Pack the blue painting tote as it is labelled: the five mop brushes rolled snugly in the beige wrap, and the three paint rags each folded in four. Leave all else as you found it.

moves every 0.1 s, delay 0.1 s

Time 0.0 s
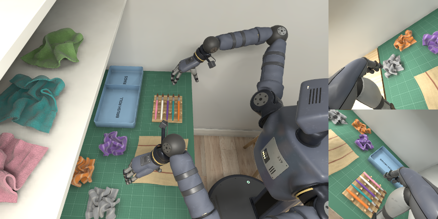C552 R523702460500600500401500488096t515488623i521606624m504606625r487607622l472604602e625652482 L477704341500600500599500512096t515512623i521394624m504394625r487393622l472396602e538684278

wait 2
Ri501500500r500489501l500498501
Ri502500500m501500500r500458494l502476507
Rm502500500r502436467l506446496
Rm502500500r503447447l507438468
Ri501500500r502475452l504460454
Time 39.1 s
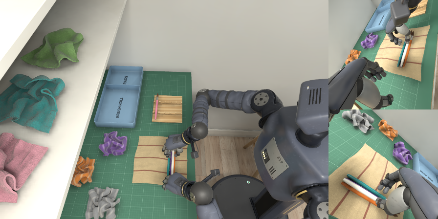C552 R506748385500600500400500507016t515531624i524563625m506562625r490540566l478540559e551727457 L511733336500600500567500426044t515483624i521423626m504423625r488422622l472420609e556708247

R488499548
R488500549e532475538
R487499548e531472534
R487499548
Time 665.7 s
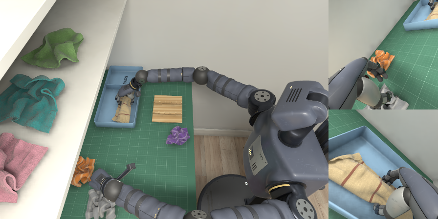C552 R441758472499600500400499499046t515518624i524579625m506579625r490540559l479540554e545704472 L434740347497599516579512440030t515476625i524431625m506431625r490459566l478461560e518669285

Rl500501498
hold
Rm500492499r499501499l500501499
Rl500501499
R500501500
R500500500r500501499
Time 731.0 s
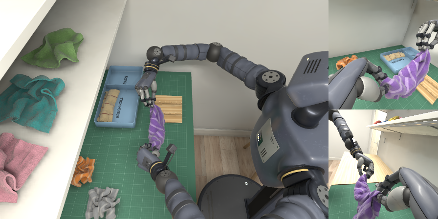C552 R483688410519580443441463428000t515540623i523555624m506556625r490543556l478542551e558675482 L485702366519568571594508467000t515459623i523446625m506445624r490457556l478458551e529638260

R499524499498512488500 L499476499491494510500e510469510
R499524499498512488500 L499476499491494510500e511470510
R499524500498513488500 L498476499491495510500e511473510
R499524500499513488500 L498476499492495511500
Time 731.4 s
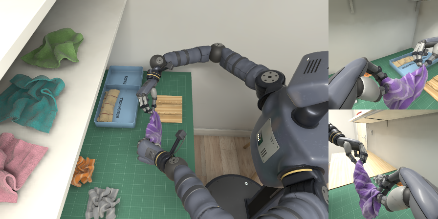C552 R483699410522574437423473442000t515540623i523555624m506556625r490543556l478542551e562677484 L483692365501579562595519474000t515459623i523446625m506445624r490457556l478458551e534625263

R499525500499512488500 L498477500492494511500e510479510
R499524499498512488500 L498476500491494511500e510480510
R499522500498512489500 L498478500492495510500e509484509
R500514500499507493500 L499487500495497506500e505491505
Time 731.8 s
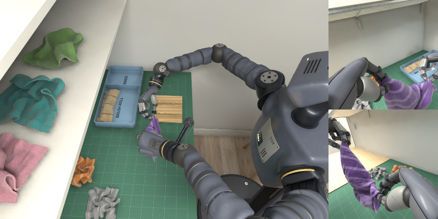C552 R482709409523568431410487458000t515540623i523555624m506556625r490543556l478542551e565679485 L482682365483584551592532478000t515459623i523446625m506445624r490457556l478458551e538615267

R500505500 L500496500
hold
R499500499500500500500 L500500499
hold
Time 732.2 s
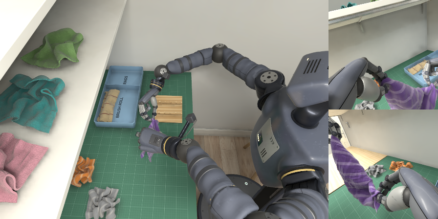C552 R482712409523567429408491462000t515540623i523555624m506556625r490543556l478542551e566679486 L481680365479585548592534479000t515459623i523446625m506445624r490457556l478458551e540613269

hold
R501499501
L500500500
hold
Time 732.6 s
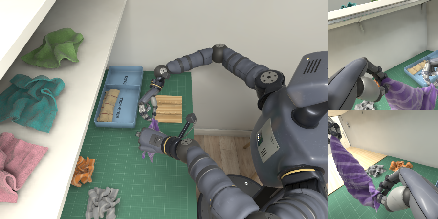C552 R482711410523567429408491462000t515540623i523555624m506556625r490543556l478542551e565679486 L481680365479585548592534479000t515459623i523446625m506445624r490457556l478458551e540613269

hold
hold
hold
hold
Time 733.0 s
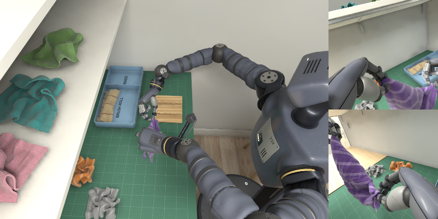C552 R482711410523567429408491462000t515540623i523555624m506556625r490543556l478542551e566679486 L481680365479585548592534479000t515459623i523446625m506445624r490457556l478458551e540613269

hold
hold
hold
hold
hold
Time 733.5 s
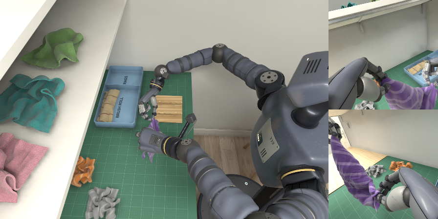C552 R482711409523567429408491462000t515540623i523555624m506556625r490543556l478542551e566679486 L481680365479585548592534479000t515459623i523446625m506445624r490457556l478458551e540613269

hold
hold
R500507494498502499500 L500498500499499500500
R500514489497504498500 L500497500498499500500e500499501
R501517488496504497500 L500496501498499501500e499501499
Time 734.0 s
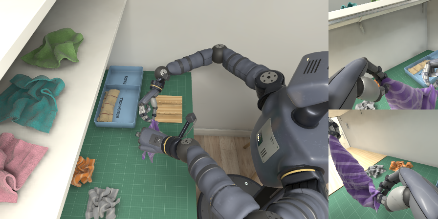C552 R482713408522565427407491464000t515540623i523555624m506556625r490543556l478542551e566680485 L481680364479586547592534480000t515459623i523446625m506445624r490457556l478458551e540612269

R500516488496504498500 L500496500498499501500
R500516487496505498500 L501497500e501499501
R500516488496505498500 L501496500498500500500e500501499
R500517488496504498500 L500496500497499500500e499501500
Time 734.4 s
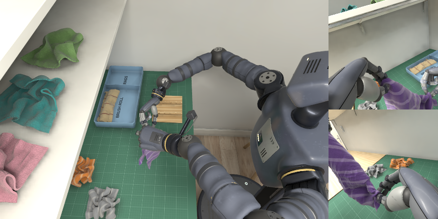C552 R482720402519560422405492471000t515540623i523555624m506556625r490543556l478542551e565684484 L481678365478587545592534480000t515459623i523446625m506445624r490457556l478458551e540612269

R500517488496504498500 L500496500e500500501
R500517488496505498500 L500497501498499501500
R500515489496504498500 L500496501498500501500
R500509493497502498500
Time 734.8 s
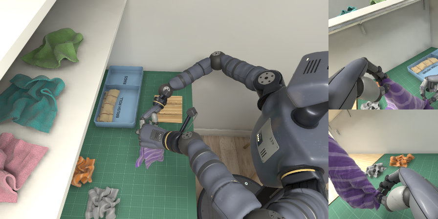C552 R482727397516554418403494477000t515540623i523555624m506556625r490543556l478542551e565688483 L481677365476588541592534480000t515459623i523446625m506445624r490457556l478458551e540612270

hold
R500500499t501504499i500499500m500498499r500499502l500499501
Rt500497500i500502500m500502500r500498506l501499503
Rt500494501i501505501m500504501r500497507l501498507
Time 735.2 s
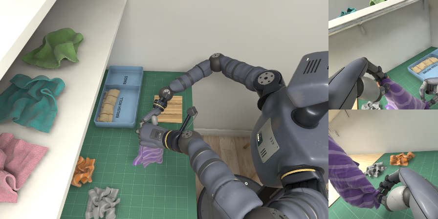C552 R482729396516553416403495478000t515540623i523556625m506556624r490542557l478541551e564691482 L481676365476588541592534479000t515459623i523446625m506445624r490457556l478458551e541611270

R500500500t500493501m500505501r500499508l500499505
hold
Rt500495500i500503500m500503500l500500502
Rt500497500m500502500
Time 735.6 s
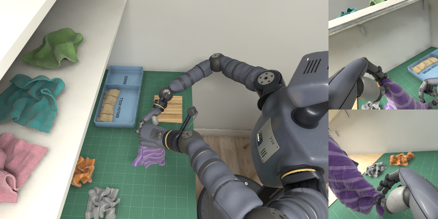C552 R482729396516553416403495478012t515534624i524560625m506561625r490540565l478540557e564691482 L481676365476588541592534479000t515459623i523446625m506445624r490457556l478458551e541611270

hold
R500500500l500500501
Rt500498500i500502500m500502500
hold
